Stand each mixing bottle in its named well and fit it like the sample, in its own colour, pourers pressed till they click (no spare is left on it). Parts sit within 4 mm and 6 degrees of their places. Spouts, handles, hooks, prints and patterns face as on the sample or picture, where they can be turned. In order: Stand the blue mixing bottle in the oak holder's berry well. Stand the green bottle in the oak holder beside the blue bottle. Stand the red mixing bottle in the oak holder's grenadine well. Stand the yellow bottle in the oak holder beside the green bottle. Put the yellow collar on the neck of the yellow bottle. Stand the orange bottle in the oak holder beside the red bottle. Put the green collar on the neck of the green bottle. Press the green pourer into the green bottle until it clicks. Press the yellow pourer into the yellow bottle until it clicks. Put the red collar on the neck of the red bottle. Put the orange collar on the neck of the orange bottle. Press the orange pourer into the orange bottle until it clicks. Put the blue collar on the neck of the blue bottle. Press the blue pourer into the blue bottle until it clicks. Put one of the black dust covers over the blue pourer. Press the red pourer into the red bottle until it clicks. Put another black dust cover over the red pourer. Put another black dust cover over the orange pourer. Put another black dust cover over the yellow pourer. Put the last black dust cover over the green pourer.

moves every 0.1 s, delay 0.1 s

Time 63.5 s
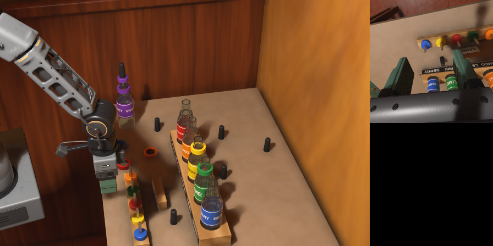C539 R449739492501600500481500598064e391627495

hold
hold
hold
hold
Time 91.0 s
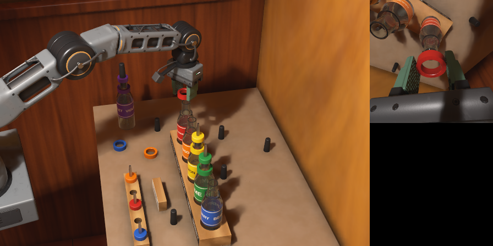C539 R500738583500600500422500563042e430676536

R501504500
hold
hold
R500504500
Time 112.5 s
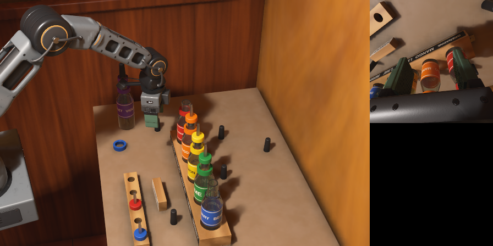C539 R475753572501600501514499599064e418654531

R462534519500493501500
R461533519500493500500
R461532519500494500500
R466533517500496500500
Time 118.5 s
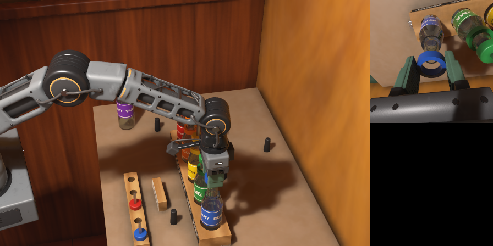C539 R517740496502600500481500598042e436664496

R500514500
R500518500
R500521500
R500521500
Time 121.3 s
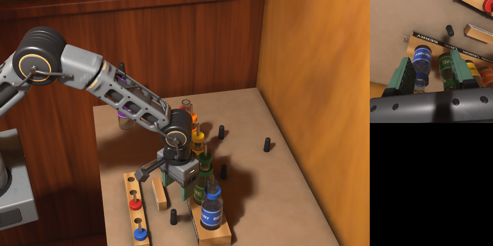C539 R495745490502600501430501571056e424648493

R485512497500482500500
R484512497500482500500
R483512497500482500500
R483513498500483500500
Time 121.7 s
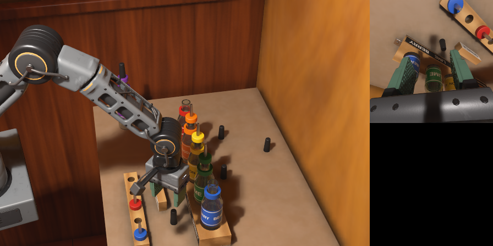C539 R488750489501600500414501550056e423646492

R482514499500483500500
R481514499500482500500
R480513500500482500500
R479514500500482500500
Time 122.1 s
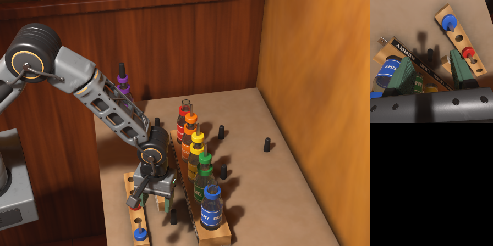C539 R479756488501600500403501523056e421645492

R478515500500483500500
R480519500500485500500
R483523500500488500500
R489522501500493501500
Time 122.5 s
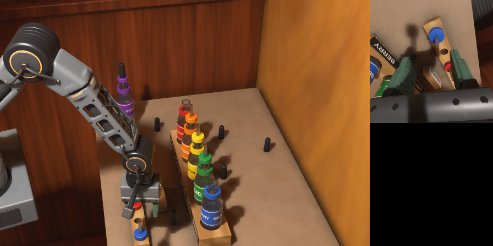C539 R471764488501600500400501501056e422645491

R495517500
R499510500
hold
hold
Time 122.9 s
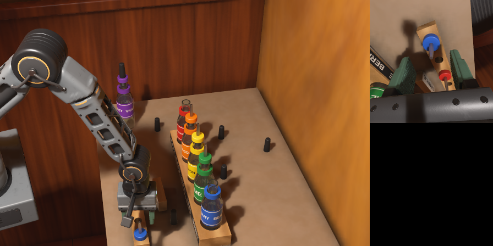C539 R470769488501600500400501498056e424648491

hold
R500513500
R500526500
R500533500
R500532500500500499486
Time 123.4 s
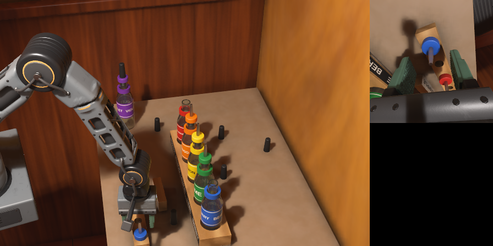C539 R470775488500600500400500499056e427651491

R499524500
R500515500
R500507500
hold
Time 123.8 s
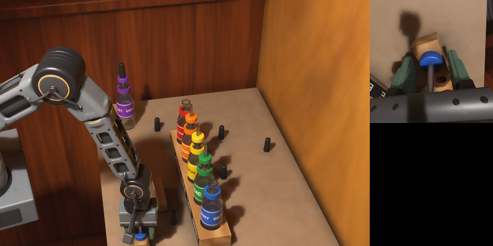C539 R470785488501600500400501499045e433659490

hold
R500500500500500500460
R500500500500500500460
R500500500500500500466
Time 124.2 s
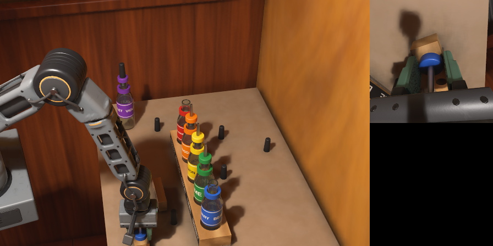C539 R470786488501600500400501499034e433659490

hold
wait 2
R500493500
R500486500
R500478500
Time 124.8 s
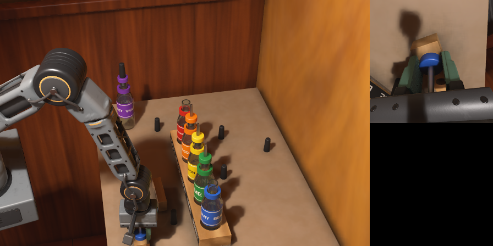C539 R470785488501600500400501499033e433658490

R502473500
R510464502500503500500
R518458503500507501500
R526456504500510501500
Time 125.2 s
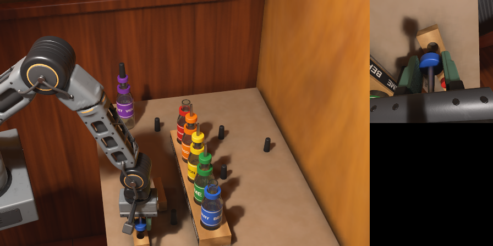C539 R471773488502600500400502500033e427651491

R531458505500512500500
R535461506500514500500
R536463506500516500500
R535468505500517500500
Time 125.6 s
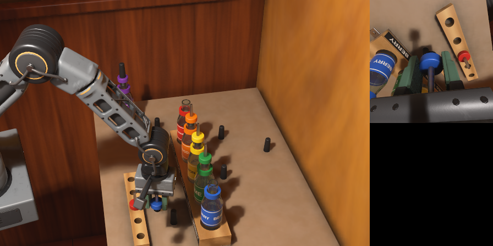C539 R486753491501600500402501520033e423646493

R534471505500518500500
R534474506500518500500
R536474506500517499500
R538473506500516499500
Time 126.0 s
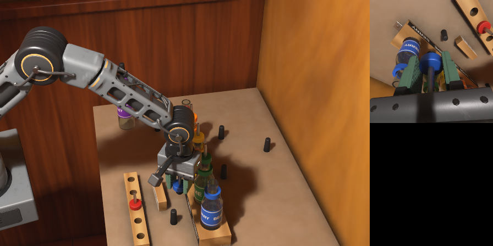C539 R500741493501600500411500545033e426650495

R538474505500515500500
R533484505500511500500
R525495504500508499500
R515505502
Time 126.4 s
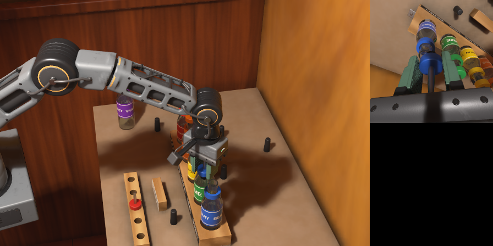C539 R513732496501600500420500560033e432657495

R507510501
R502508500
hold
R500500500
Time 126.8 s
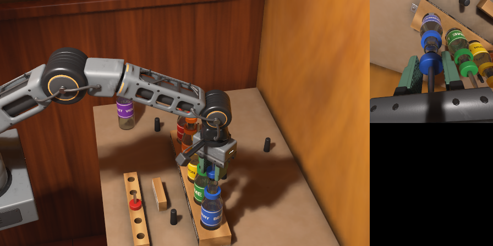C539 R517735496501600500422501563033e435662496

hold
R500501500
R500504500
R500508500
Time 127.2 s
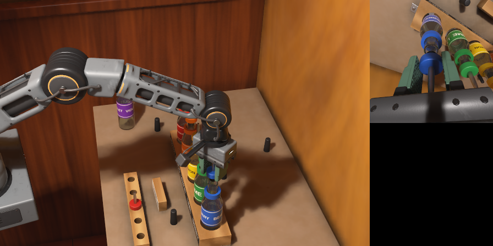C539 R517736496502600500422501563033e435662496

R501511500
R500512500
R500512500
R500512500
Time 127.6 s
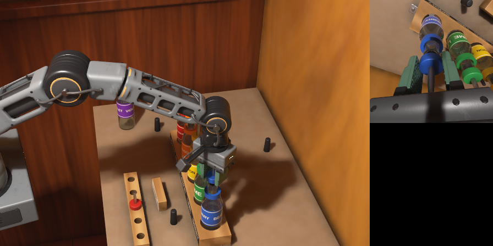C539 R518741496502600500422501563033e436664496

R500514500
R500515500
R499518500
R500522500
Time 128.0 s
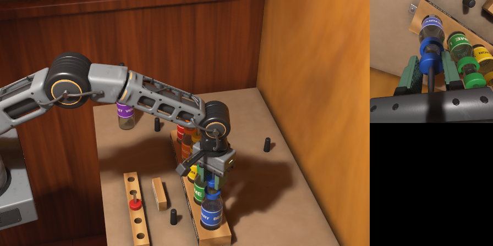C539 R518743496503600500422502563033e437665496

R500522500
R500522500
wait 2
R499514500
R499507500
